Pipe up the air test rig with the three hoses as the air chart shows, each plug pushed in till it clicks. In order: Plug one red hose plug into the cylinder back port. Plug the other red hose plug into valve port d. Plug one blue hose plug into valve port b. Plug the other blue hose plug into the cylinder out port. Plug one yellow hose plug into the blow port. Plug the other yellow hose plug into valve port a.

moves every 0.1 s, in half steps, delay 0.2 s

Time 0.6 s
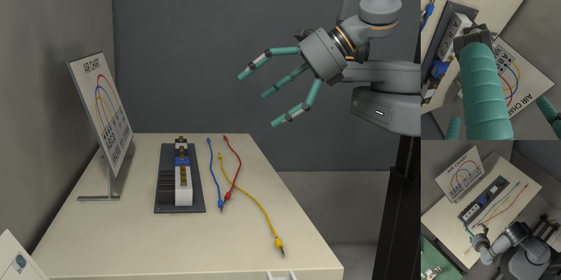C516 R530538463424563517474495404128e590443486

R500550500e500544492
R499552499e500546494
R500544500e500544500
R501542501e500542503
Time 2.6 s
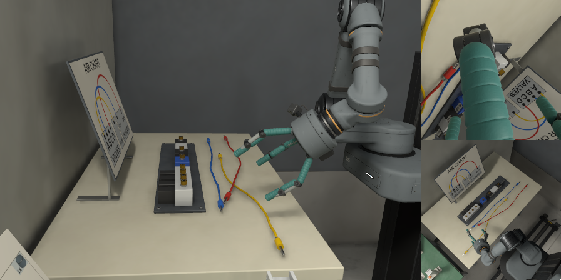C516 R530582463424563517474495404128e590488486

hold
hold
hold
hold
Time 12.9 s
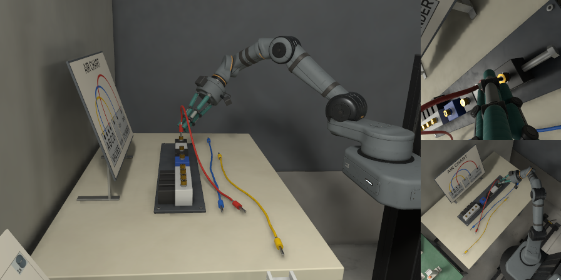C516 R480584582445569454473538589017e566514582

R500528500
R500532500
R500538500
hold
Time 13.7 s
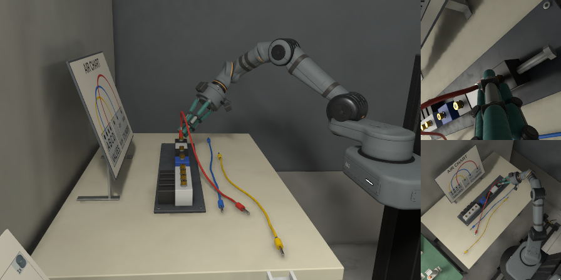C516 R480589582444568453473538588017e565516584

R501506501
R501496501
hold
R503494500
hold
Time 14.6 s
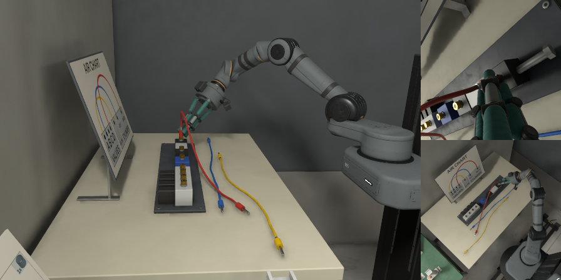C516 R480588582445570454474538589017e565515583

R500500500
hold
hold
R515490502
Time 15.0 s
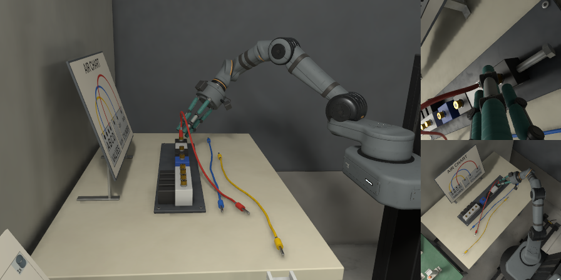C516 R480588582445570454474538589029e565515583

R541476506500502497500
R567462495498510486500
R582456470494522470500
R580460442490532457500
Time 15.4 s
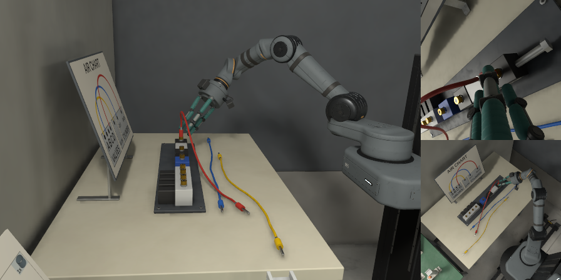C516 R486585583446571455476538589029e572508581

R571468421489534450500
R561478407491536446500
R552484400491536446500
R542488395489536447500
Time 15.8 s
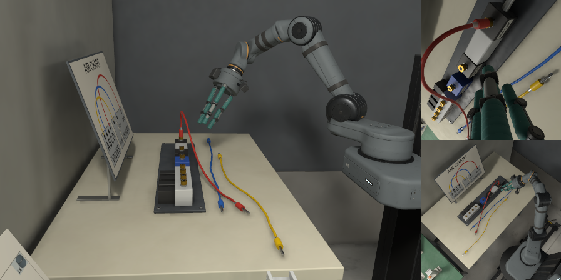C516 R503576569460583462512546588029e580494564

R534492392489536447500
R525498389491536446500
R517504386491536446500
R510510384491536449500
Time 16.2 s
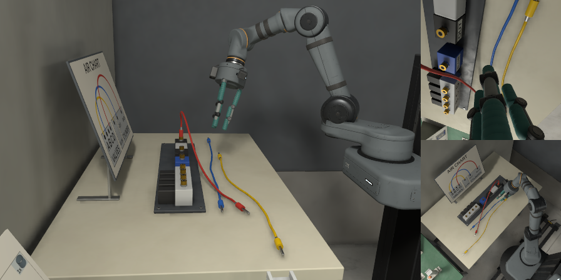C516 R512573546483592463553540575029e576491550

R506516386491536449500
R503520388491536449500
R498526390491538449500
R497534394490538452500
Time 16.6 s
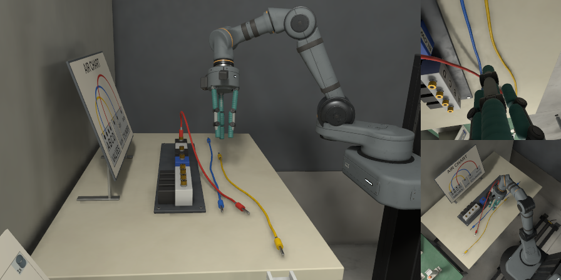C516 R514576521509590458583517553029e561495540

R500540397490538452500
R504546404490536454500
R507550417492532459500
R511548435494526470500
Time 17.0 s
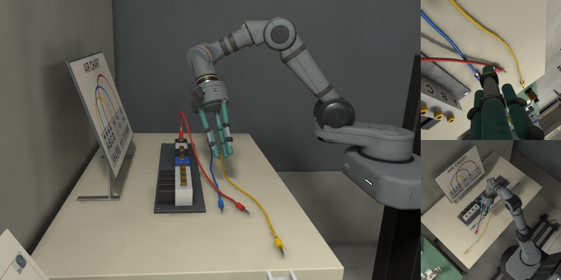C516 R514584498529580447595484527029e546505531

R513542455495516483500
R511530474497508491500
hold
R500502500
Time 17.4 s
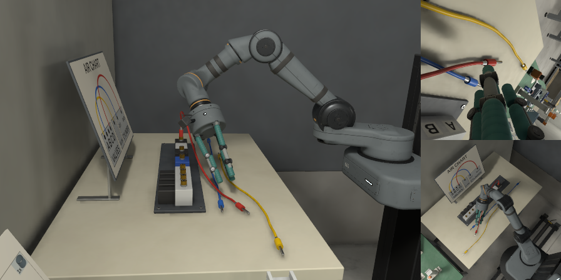C516 R516593485536571439593465514029e540510528

hold
hold
hold
hold
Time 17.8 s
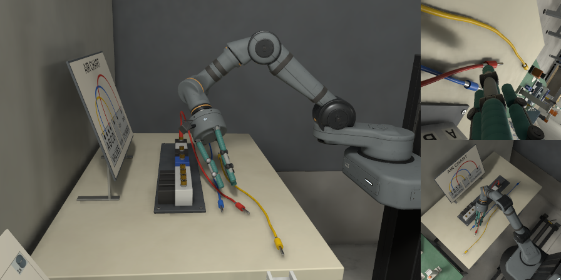C516 R516595484535571439593464512029e540510527

hold
R500498500
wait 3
R512514483500502500500
R524526467500504500500e507494490
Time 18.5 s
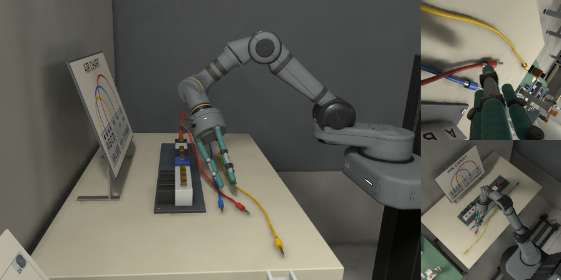C516 R516595484535571439593464512029e540510527

R528532460500504500500
R525534466
R518530470499502501500
R514524476
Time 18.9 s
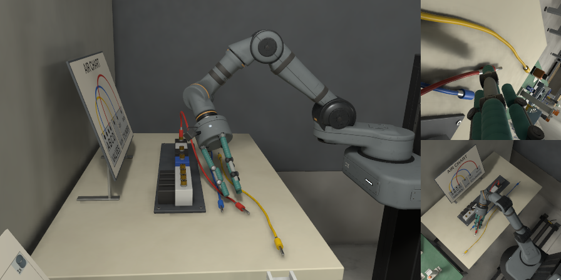C516 R521600477534570438593464510029e540509524

R509514486
R505508493
R505508493500500500471
hold
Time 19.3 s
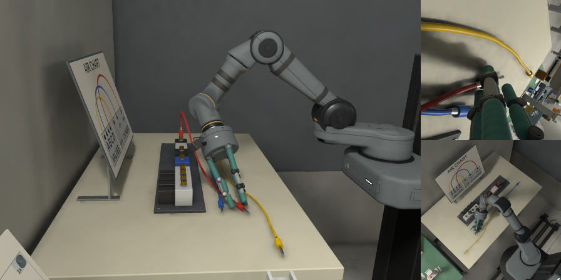C516 R523604473533570437593465510029e540510522

hold
R502506493500500500500
hold
R500502497
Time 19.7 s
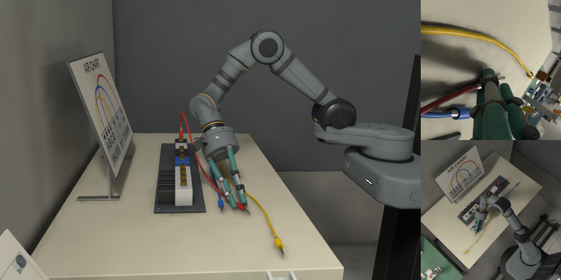C516 R524605473533570437593465510018e540510522

hold
hold
hold
hold
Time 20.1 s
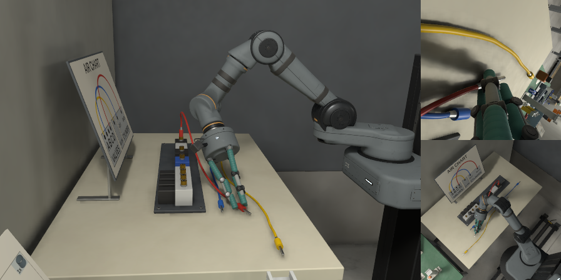C516 R524605472533571437593465510017e540510522

R497478500507498507500
R493452504515494513500
R488434511522492521500
R481430521527490526500
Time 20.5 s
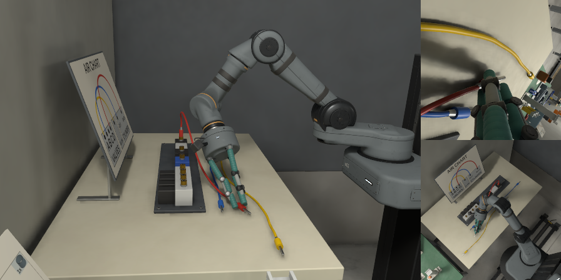C516 R523603472532572439594467509016e542508521

R472436529532488528500
R469444531532488528500
R466452534532488528500
R465458535530488529500
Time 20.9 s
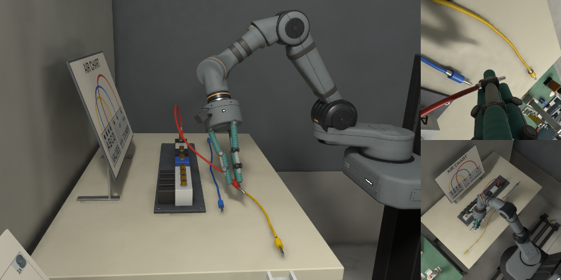C516 R519589477520588457598483511016e556496517

R462466538530488529500
R463470540532490528500
R462474538532490528500
R463478537533488530500
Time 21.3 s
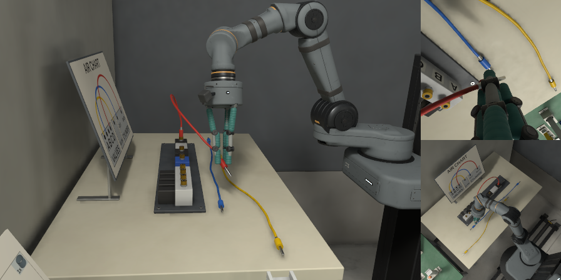C516 R511578486499598482598504519016e568490513

R463482537533488530500
R463484537531490531500
R462486535531490531500
R462490535533490530500
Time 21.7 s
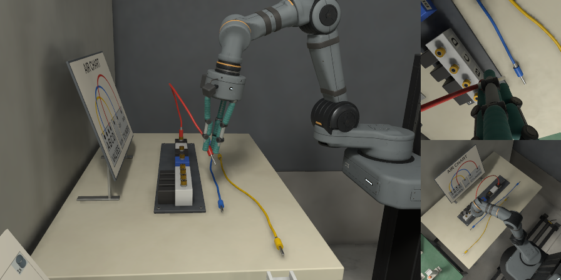C516 R504574493481598502594518529016e572488510

R461496534532490528500
R461500531530490529500
R462508527529490528500
R464516520527490526500
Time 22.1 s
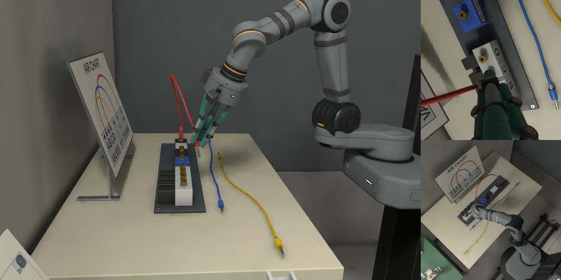C516 R494571501456587524584531543016e578487506

R473526512521492519500
R484532504514496512500
R494522503507498507500
hold
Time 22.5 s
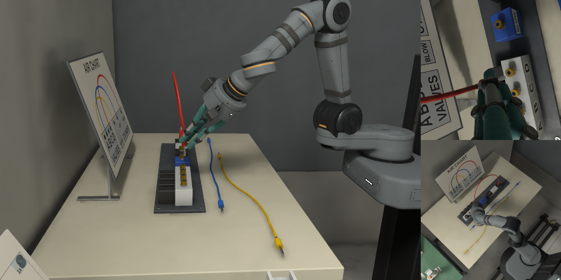C516 R487576505440573534575536555016e574488501

hold
R501502501
hold
hold
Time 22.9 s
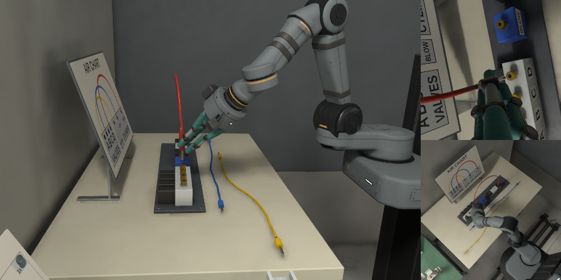C516 R486577505438571535574537556016e573488501

R501508501501498499500
R503516500503498497500
R501516499
R500512500
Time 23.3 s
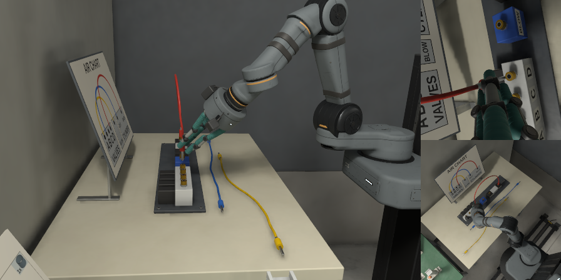C516 R487578505439571535574536556016e573488500

R500510500
R500512500
R500516500
R501518501
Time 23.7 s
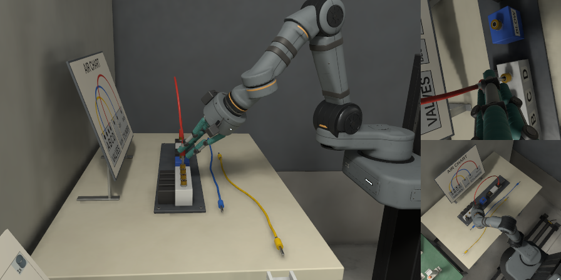C516 R487581505439571535574536557016e571489499

R501520501
R501524501
R499526501
R501528501
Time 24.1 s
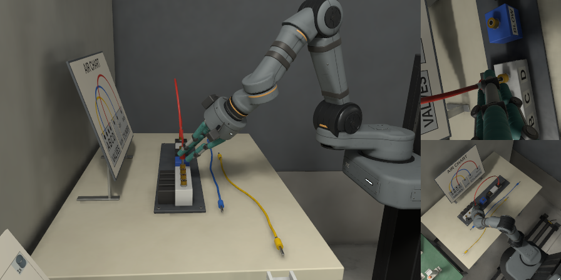C516 R487584505438570535574536557016e569490499

R501534501
R499536501
R499524501
hold
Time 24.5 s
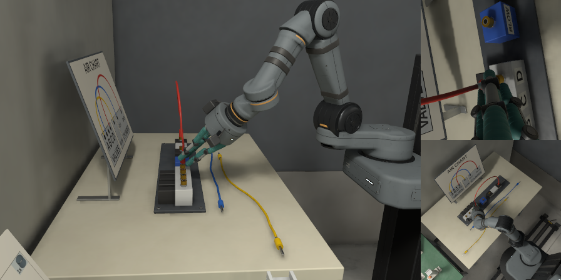C516 R487588505438569536573537557017e566492497

hold
R499508501
R500500503
R500498503
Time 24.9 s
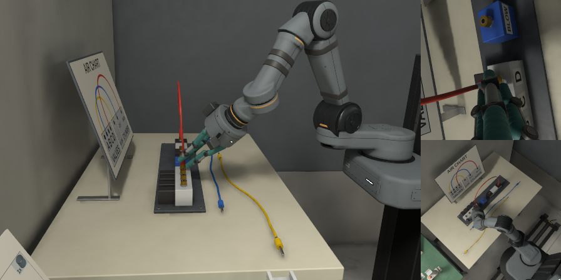C516 R487588505437569536573537557017e566492497

hold
hold
R500498500500500500513
hold
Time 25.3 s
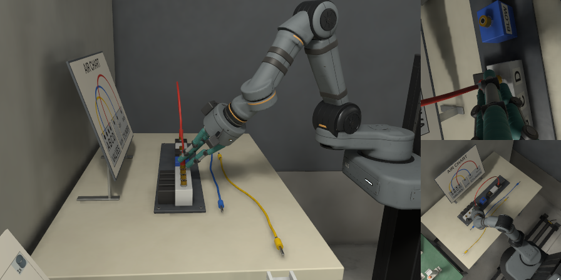C516 R487588505439571535574536557016e567491498

hold
R500500500
R504498499
R528486495499502499500
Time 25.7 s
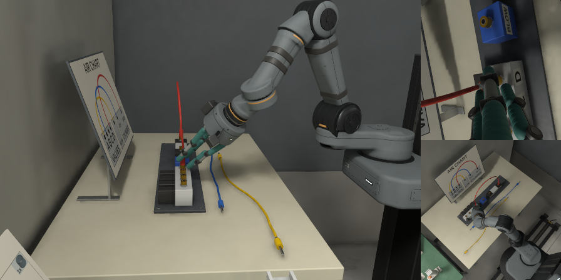C516 R487588505439571535574536557030e567491498

R554474491493504495500
R553476492479512486500
R538490494464520476500
R524498494457524472500
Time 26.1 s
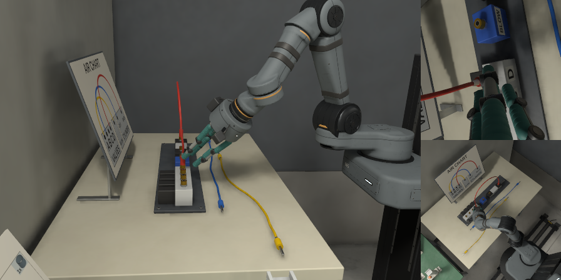C516 R493585504440573534575536555030e573489500

R523498492456524473500
R526500490456524473500
R524502488454524471500
R522506488453522473500
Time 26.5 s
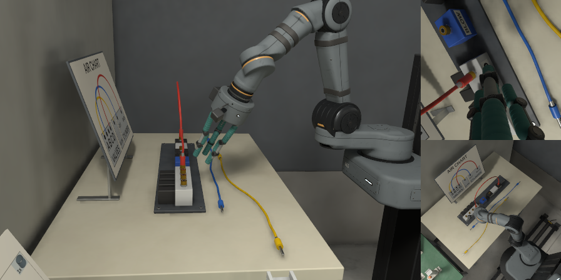C516 R500583503460590519589533531030e577487508

R520510487454522474500
R519514485456524473500
R515516484454524471500
R511516482453524473500
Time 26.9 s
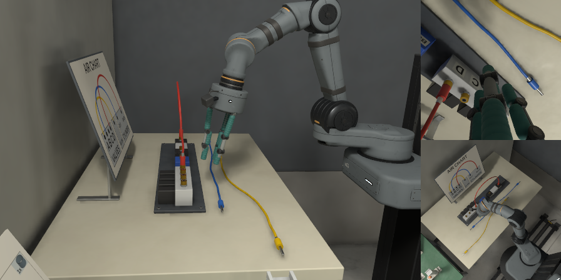C516 R506584500481598493598520504030e573488517

R508514482454524474500
R505514482454524474500
R503516483456524473500
R502516485458524476500
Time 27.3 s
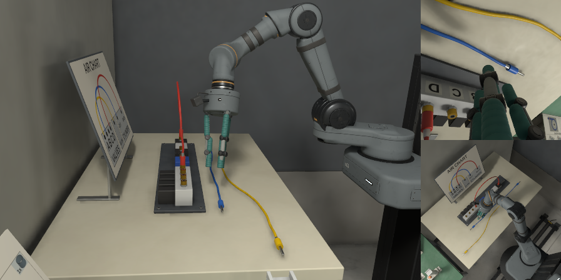C516 R509588496497593462598497483030e564492526

R503514483463522477500
R504518480472516485500
R501524480483510491500
R501518486493504495500
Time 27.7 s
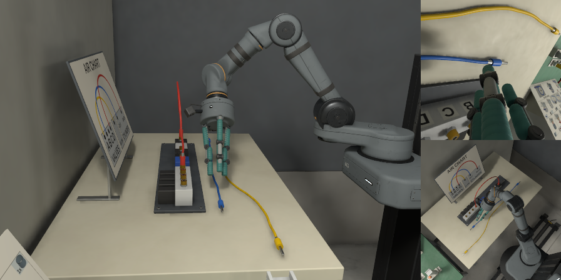C516 R510591492504576436591471471030e554499535

hold
hold
R501500501500500500500
R500502497
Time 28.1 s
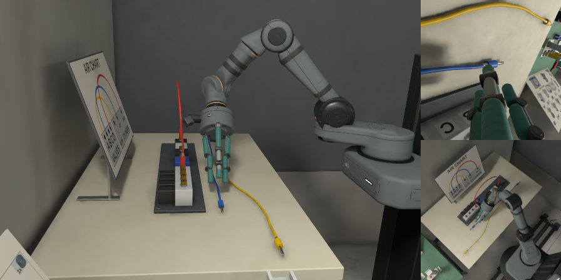C516 R510595489504571430589465470030e550502536

R504512480
R507524461
R507532452
R506534456
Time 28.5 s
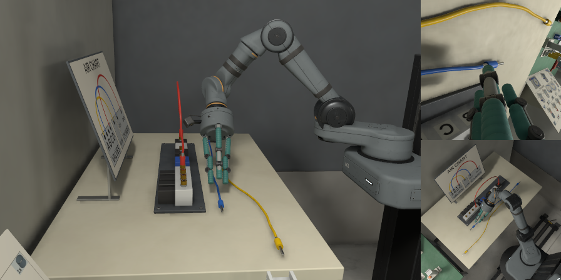C516 R510596488504571430589465470030e550502535

R504528466
R502520476
R501514486
R500508492
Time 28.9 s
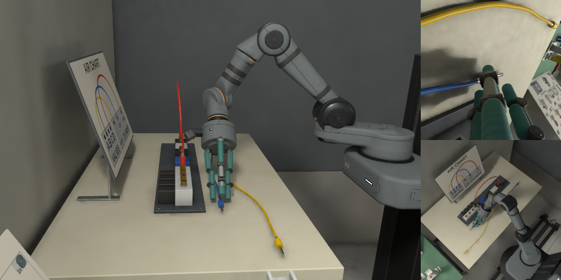C516 R512603478505571430589464470030e545505529

R499504496
hold
R499504496499500501470
hold
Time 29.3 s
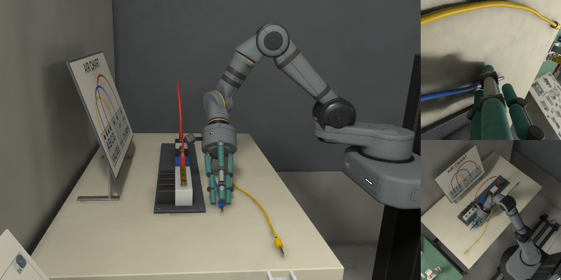C516 R512604477505571430589464470030e545505528

hold
R500502497
hold
hold
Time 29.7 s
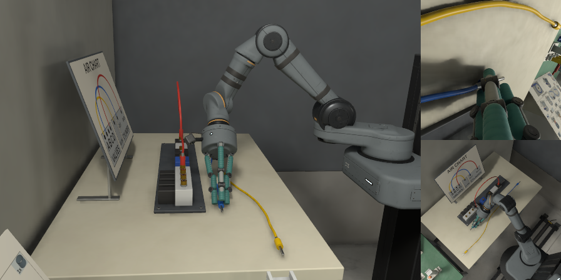C516 R512605476504571429589465470019e545505528

hold
hold
hold
hold
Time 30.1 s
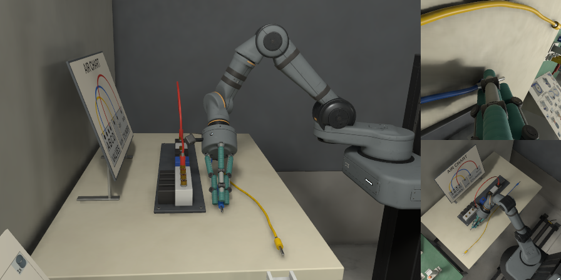C516 R512605476504571429589465470017e545505528

R497482500507496505500
R496462498518492511500
R497452497526486514500e553458472
R496450498530482518500
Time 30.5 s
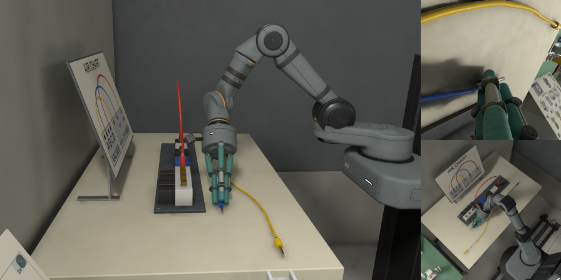C516 R511602476504573432590468471017e549501526

R489448502533480521500
R486450502533480521500
R487452504535480520500
R486456508535482520500
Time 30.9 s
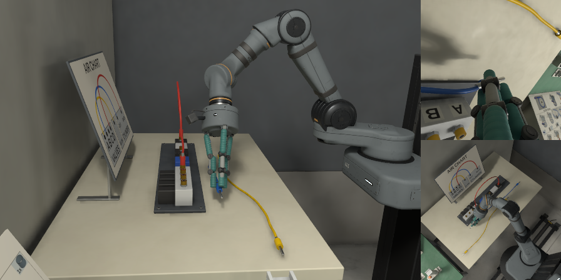C516 R509591476500587451597488478016e561493519

R483460511535482520500
R480464511533482521500
R478468512533480521500
R480470513535480520500
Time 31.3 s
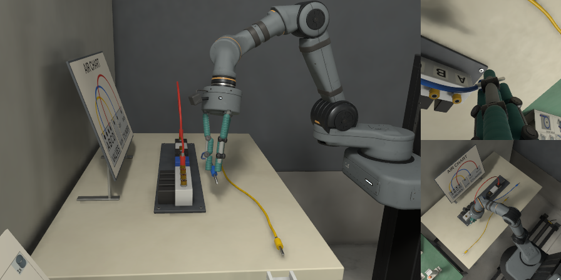C516 R506581478490596475599508491016e568490512

R480476513535482520500
R478480515535482520500
R477484513535482520500
R477488513536482521500
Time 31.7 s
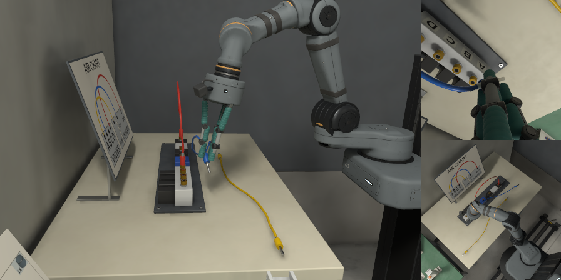C516 R502575481479598494597522507016e571489507

R476492512536480521500
R474494510533480521500
R474500510533482521500
R474506508535482520500
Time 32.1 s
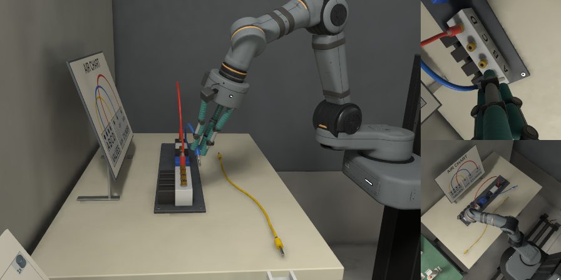C516 R496572484461591517589533531016e574488499

R477512505535482520500
R482518501530484518500
R487526498521488514500
R492530500514492509500
